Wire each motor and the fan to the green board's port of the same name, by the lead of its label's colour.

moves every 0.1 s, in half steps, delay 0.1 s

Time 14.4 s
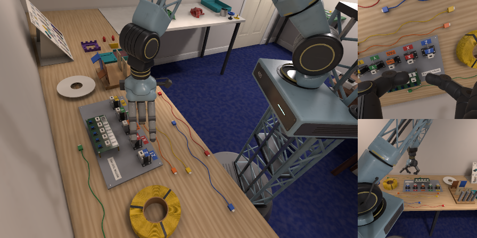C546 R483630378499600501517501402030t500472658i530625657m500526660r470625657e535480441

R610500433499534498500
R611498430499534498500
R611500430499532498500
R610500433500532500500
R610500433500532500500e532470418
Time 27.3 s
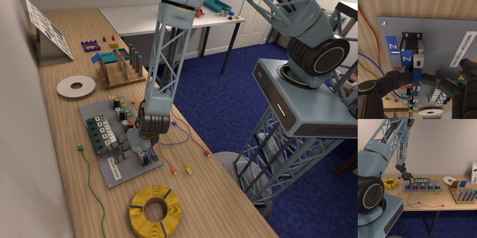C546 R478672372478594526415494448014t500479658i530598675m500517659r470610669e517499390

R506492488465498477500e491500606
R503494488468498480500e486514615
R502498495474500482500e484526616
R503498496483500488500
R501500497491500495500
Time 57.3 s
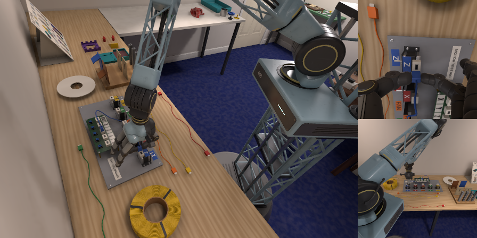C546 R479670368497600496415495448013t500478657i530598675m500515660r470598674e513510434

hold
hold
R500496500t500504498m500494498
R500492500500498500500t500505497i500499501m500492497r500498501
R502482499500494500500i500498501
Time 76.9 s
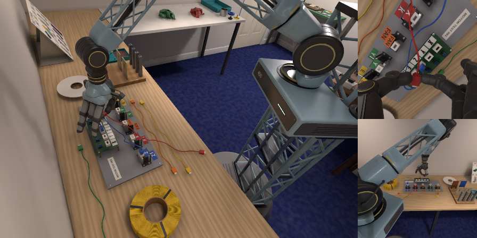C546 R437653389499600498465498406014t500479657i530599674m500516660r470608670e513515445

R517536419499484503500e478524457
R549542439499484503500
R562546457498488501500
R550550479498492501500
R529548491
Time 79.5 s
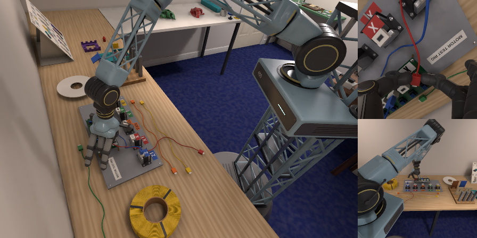C546 R448673374496600498477497403015t500478658i530607670m500516659r470614666e508521433

R500508500i500504497e499506503
Ri500503498r500499501e500506504
Ri500502498
Ri500502498r500501500
Ri500502499
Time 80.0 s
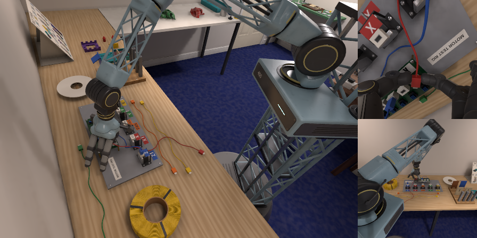C546 R448674374495600498476497403014t500478658i530613666m500516659r470614666e507522433

Rt500502499r500501499
R501496502t500503499i500496503m500496499r500499500
R501488502499498498500i500492505r500496503
R502482504497488495500i500492505m500495498r500492505
R505482506496478486500t500503499i500492505r500492505
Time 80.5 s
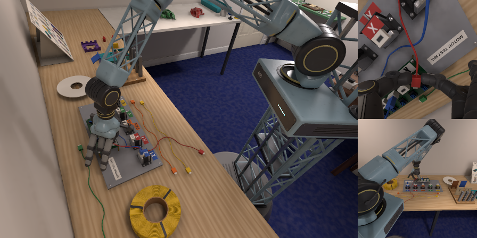C546 R448673374496600498477497403014t500478658i530609669m500516659r470613667e508522434

R509488509496466478500i500492505m500495498r500493504
R510496513496456473500t500504499i500493504r500493504
R510500513497450470500r500493504
R511502515501450469500
R512502512505452469500i500497501r500496502e483558482
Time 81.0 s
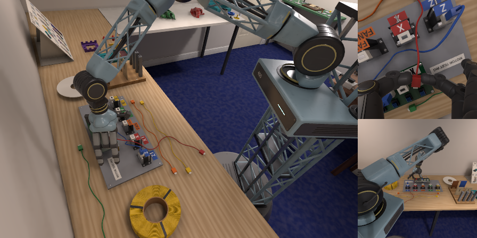C546 R451671377518598497512495401013t500479658i530600674m500516659r470601673e507532443

R510502513508452470500e480558467
R510504511509454472500
R507508510509460476500
R504514503508474485500
R498518501506486495500
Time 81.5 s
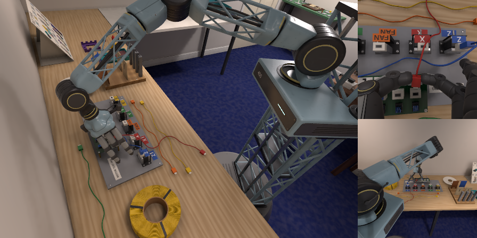C546 R454672381539591515550493413013t500479658i530597675m500516659r470599675e501547433

R494512496501494502500
R490506494497500508500
R490498494492502515500
R491492495486502522500
R491486495484502527500
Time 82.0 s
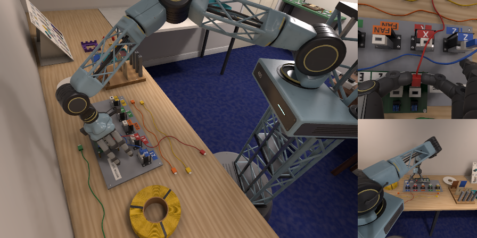C546 R452674379533594513552494415013t500479658i530597675m500516659r470599675e501546433

R490488494483502530500
R489490492481502531500e523454553
R489492492481502531500e522462551
R490494494485502525500
R493496494489500519500
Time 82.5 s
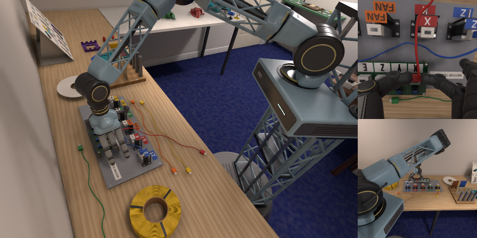C546 R449672377507600499551495414013t500479658i530597675m500516659r470599675e507534445

R496500497494500510500
hold
hold
hold
hold
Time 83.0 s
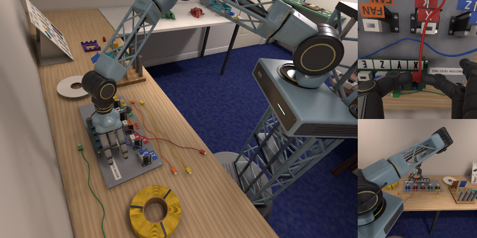C546 R448671377501600495552495415013t500479658i530597675m500516659r470599675e508531449

hold
hold
R500498500
R500494500t500505497m500493497r500498500
R497490499501500497500i500499501m500492497r500497501
R495488498506500493500t500506497i500498501
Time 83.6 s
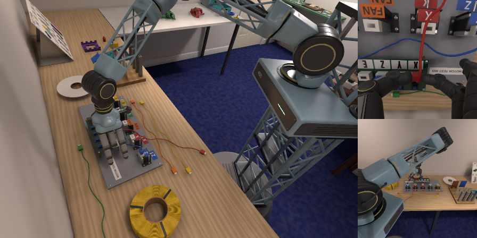C546 R448671377501600495552495415013t500479658i530597675m500516659r470598675e508531449

R488492494511500486500m500491496
R487496491513500481500r500499501
R487500491511500481500
R491500495509500487500
R496500500506500493500
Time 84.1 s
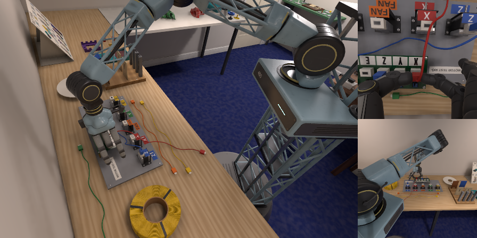C546 R445669376513599503551495414013t500479658i530595676m500516660r470596676e505536441

R500500500
hold
hold
hold
R500502500t500507497i500501499m500489495r500501499
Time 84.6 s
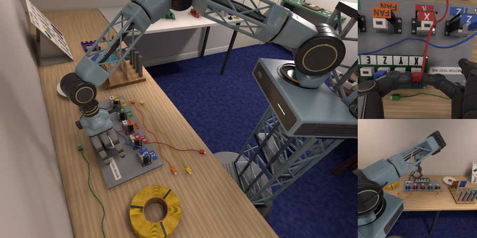C546 R445669376516599505551496414013t500479658i530595676m500516660r470595676e504537439

R500506500t500512494i500504498m500481490r500504498
R502508499t500516491i500503499m500476485r500503499
R502506499i500501500m500476485r500501500
R500504500t500516491i500498501m500475485r500498501
R500504500498500501500i500497501
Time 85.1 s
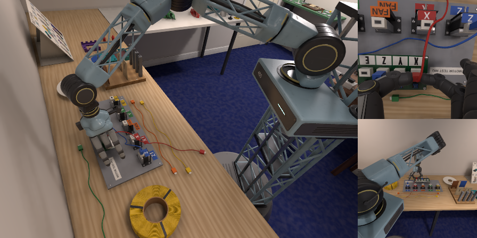C546 R445670376516599505551496414011t500480657i530598675m500515659r470598675e504538438

Rr500498501
hold
hold
R500500500
R500500500499500503500
hold
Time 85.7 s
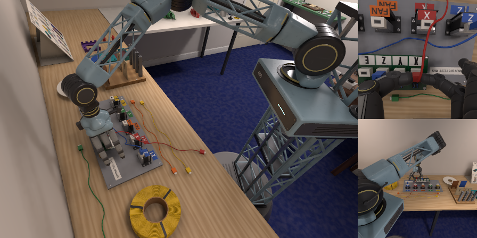C546 R445670375516599504551495414011t500480657i530595676m500515659r470596676e504538439

R498502501
R498506501
hold
hold
hold
hold
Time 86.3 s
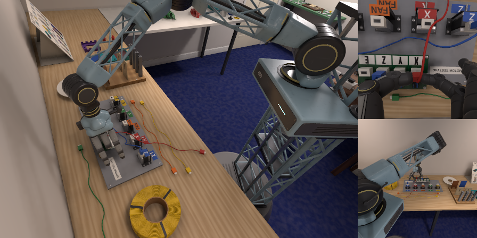C546 R445670375515599504551496414011t500480657i530595676m500515659r470596676e504537439

R501510502498500501500t500518490i500499500m500473483r500499500
R501514502
R501518502497500504500
R501522502
R503522501499500503500e500514509
R501520502e499516507
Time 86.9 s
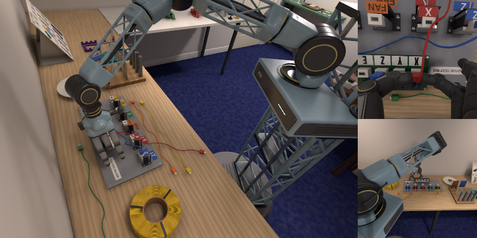C546 R445672376513599502551495414011t500480657i530594676m500515659r470594676e504538440

R501520502498500501500e500510504
Re498510501
R503512501500500500500
R503506501
R503506501
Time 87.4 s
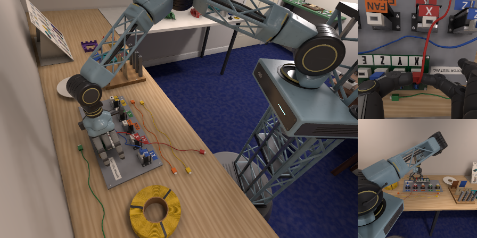C546 R445672376512599502551495414011t500481657i530594676m500515658r470594676e505538441

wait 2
R502504504t500509496m500485493
R501500502t500500499m500499500
Rt500499500m500499500
R501502502m500500499
Rt500499500m500500499
Rt500499500i500502499m500501500r500502499
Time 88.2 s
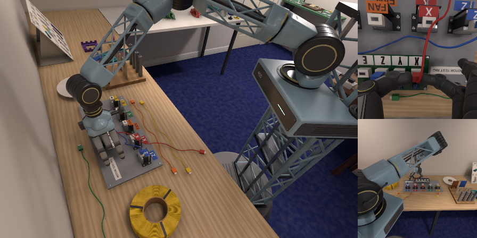C546 R445672376512599502551495414015t500479657i530594676m500517659r470595676e505538441

R501496502t500495500i500506498m500505500r500506497
R501490502t500491501i500517491m500509501r500516491
R500480500t500493501i500518490m500510501r500520488
R501470497t500497501i500516490m500505501r500519488
R501456497500500504500i500513491r500515489
R501444497500500509500i500511492m500499500r500510493e518450514
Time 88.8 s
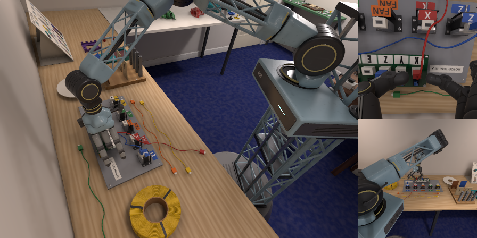C546 R445667376511599502551496414032t500472658i530614665m500527660r470617664e506535442

R500434500499500512500i500508494r500506495e522442518
R500434500497502512500i500504496e524440518
R501448502499500512500e521450512
R502466499499500507500i500501499r500502498
R500484500499500503500i500503497r500503497
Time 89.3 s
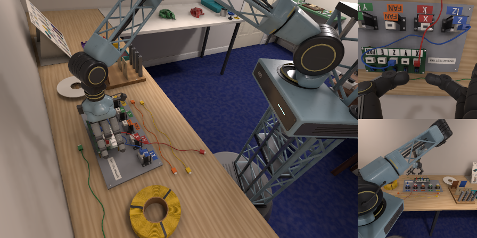C546 R445652376501600501551500414031t500472658i530620661m500526660r470622659e511521445

Ri500503497
R500498500i500505496
Rr500504496
R500500500i500505496
Ri500504496
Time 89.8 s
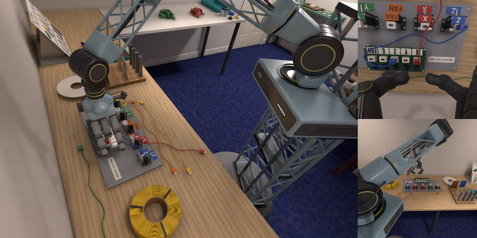C546 R445651376500600500551500414031t500472658i530622659m500526660r470622659e512519446

Ri500502498
R500502500
hold
hold
hold
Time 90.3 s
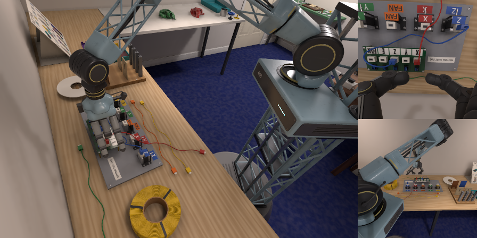C546 R445651376500600500551500414031t500472658i530625657m500526660r470622659e512519446

R521498501500488500500
R546498505500474500500
R581500508500454500500
R609500510499438498500e529472546
R623500512499430498500e532472553
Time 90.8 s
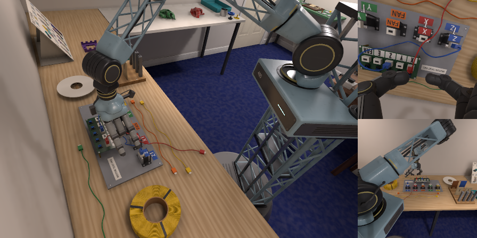C546 R457651377500600501570500429030t500472658i530625657m500526660r470622659e514515449

R629500514498428496500e532474549
R628500513498428496500e530474541
R627500511500428496500e528478535
R627500511500426496500e525480530
R626500513500426496500e525480524
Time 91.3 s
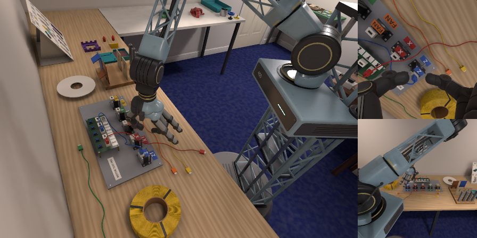C546 R490651379501600500599499486030t500472658i530625657m500526660r470622659e523508460

R626500513500428496500e521480521
R626502513500430496500e518484514
R622506511500428496500e510490506
R618512511503428496500e501496497
R609522510503428496500e489508490
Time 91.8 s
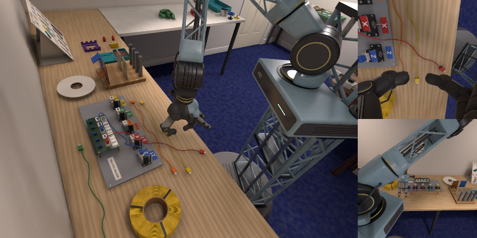C546 R522652382502600502586497550030t500472658i530625657m500526660r470622659e528502464

R600536510503428496500e476524482
R586554508503430496500e460546477
R570570507501436497500e451566472
R548578504501452497500e449578471
R528574502502468499500e455580479
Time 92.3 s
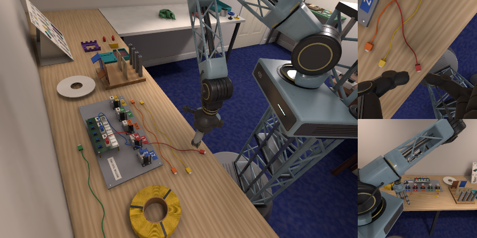C546 R545665384502600504541495591030t500472658i530625657m500526660r470622659e521511460

R512556501502484499500
R503536501
R500516500
hold
hold
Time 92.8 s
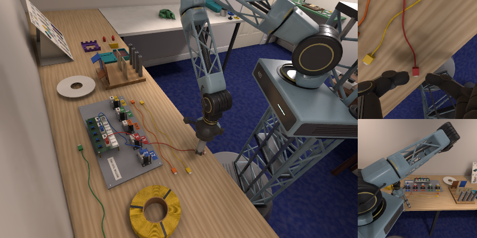C546 R547676385502600505531494595030t500472658i530625657m500526660r470622659e513525456

hold
hold
hold
R500498500
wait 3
R502508499500498500500
R504518498500494500500
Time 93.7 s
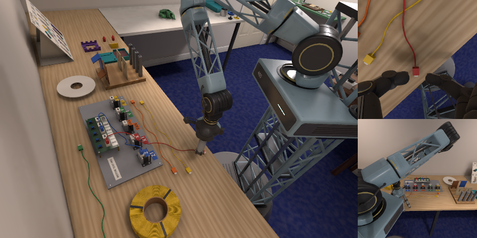C546 R547676385502600505531494595030t500472658i530625657m500526660r470622659e513525456

R505532497500490500500e485536496
R507538497500490500500e483546492
R506538499500492500500e486546493
R504534498500494500500e488538494
R504528498500496500500
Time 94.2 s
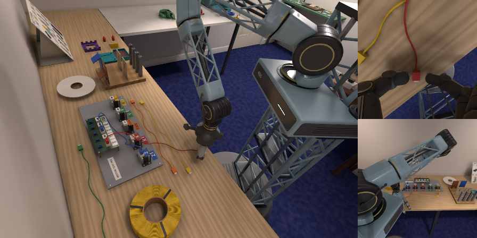C546 R548684384501600506524494597030t500472658i530625657m500526660r470622659e510534455

R502520499
R500512500
R500508500
hold
hold
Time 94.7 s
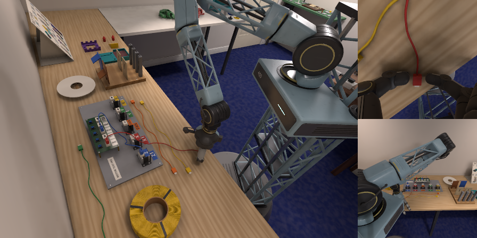C546 R548688384501600505523495597030t500473657i530625657m500526660r470622659e509538454

hold
R502506504t500502501m500497500r500503497
Rt500504501m500495500
hold
R500506504m500495500r500503497
Rt500502501m500495500
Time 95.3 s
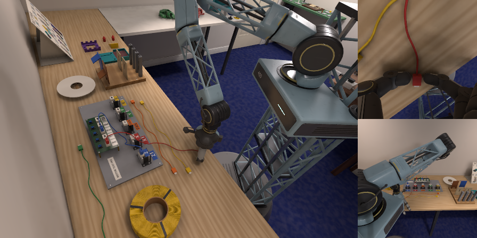C546 R549688384501600505523495597023t500475657i530625657m500522660r470621660e509539454

Rt500502501m500495500
Rt500503501m500495500
Rt500503501m500495500
Rt500503501m500499500
Rt500500501i500499501m500498499
Rt500501499i500494505m500495497r500501499
Rt500502499i500493506m500492496r500496503
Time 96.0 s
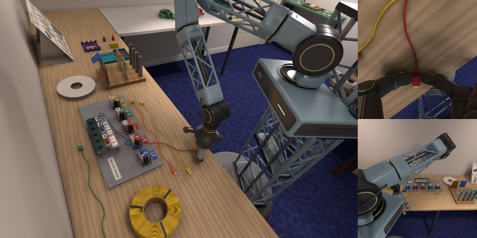C546 R549688384501600505523495597015t500478657i530625657m500516660r470621661e509539454

R501504502i500493506m500493496r500493506
Rt500504500i500492506m500493497r500493505
R501502502i500492506r500495503
R501494502i500492506m500495498r500496503
R498480501500502500500t500503500i500492505r500493504
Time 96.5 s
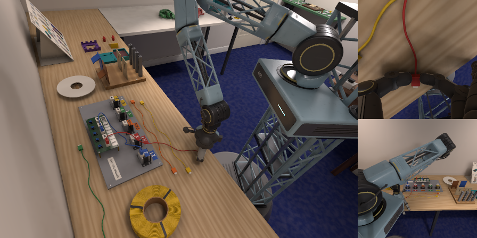C546 R549688384501600505523495597013t500478656i530613666m500514659r470610668e509538454

R493450499500510500500i500492505r500493504e516450510
R485422501500522500500i500493504m500495498r500497502e530420521
R466400503500538500500i500493504r500496502e549392528
R449392504500552500500m500496498e563380534
R428396503500562500500r500499500e568386536
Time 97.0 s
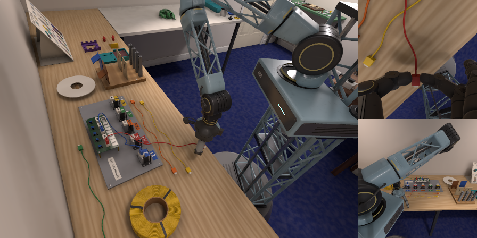C546 R545674385502600505538495593013t500478657i530603673m500515660r470605672e515523458

R410408505500566500500r500499500e564408536
R389430504498566501500r500498501e550440532
R378452505498566501500e532470525
R370474506500564500500e512498516
R366488506501560502500e496516511
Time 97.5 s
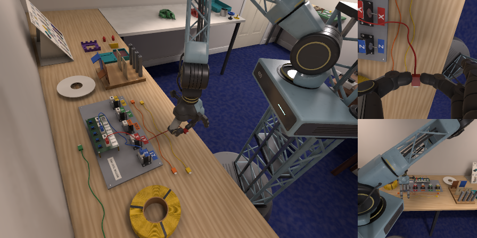C546 R521653386504600503582495557014t500478657i530600674m500515660r470600674e529502466

R366498506499556503500
R367502508499556503500
R371510508501556502500e474534488
R378520505502556504500e468542484
R400540503502550504500
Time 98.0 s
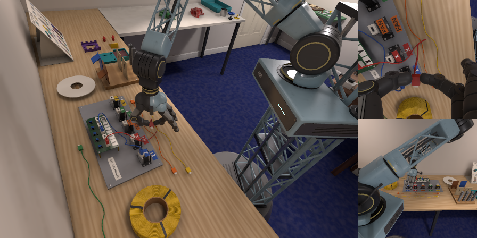C546 R487652388505600501600495508014t500478657i530600674m500515660r470600674e525509466

R427556504502542504500
R461564501499528503500
R485558501499512503500
R498542501
R500526500501500502500
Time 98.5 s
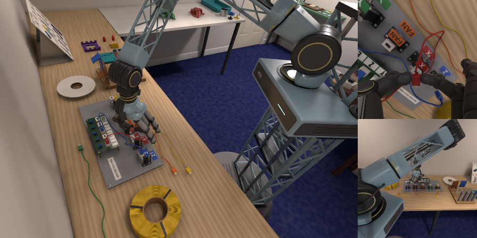C546 R470665389505600500597495476014t500478657i530600674m500515660r470600674e517521462

R500512500
hold
hold
hold
hold
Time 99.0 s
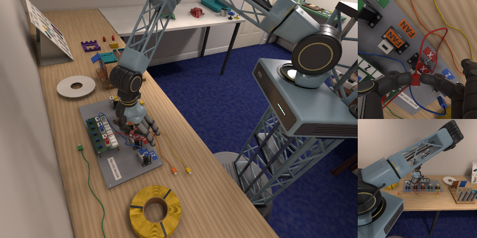C546 R470668389504600500597496476014t500478657i530600674m500515660r470600674e516523461

R500504500498500501500t500502499i500501499m500497499r500502499
R502510499496500502500i500503498r500504498
R503514501493500503500i500506496m500498499r500506496e505514520
R503514501493500503500i500507496m500498499r500507496e506516522
R501514502495500503500t500501499i500507496r500507496
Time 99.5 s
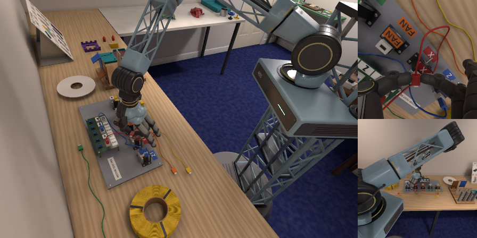C546 R470670389502600497597497476014t500478657i530604672m500515660r470604672e516524462

R501514502496500502500i500506496r500506496
R501510502i500505497r500504497
R501508502t500501500i500504497m500498500r500504497
Ri500503498
Ri500503498m500499500r500503498
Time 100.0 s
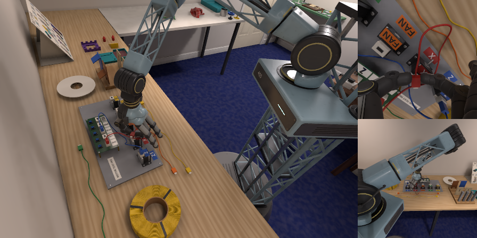C546 R470673389501600495597497476014t500478657i530612667m500515660r470612667e517526465

hold
Rr500502499
Rt500502500m500497499
R500494500t500503499i500496503m500495498r500496503
R500488500i500492505r500494504
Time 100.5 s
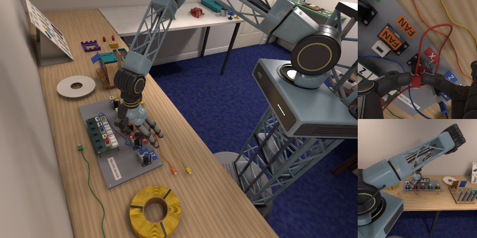C546 R470673389501600495597497476014t500478657i530614665m500515660r470615665e517527464

R498480501504494498500t500504499i500492505m500494498r500493505
R497476504510486498500i500492505r500493504
R492482506521474497500i500492505r500494504
R490492507531462494500i500493504m500494497
R488498508538454495500m500493496r500495502e468496418
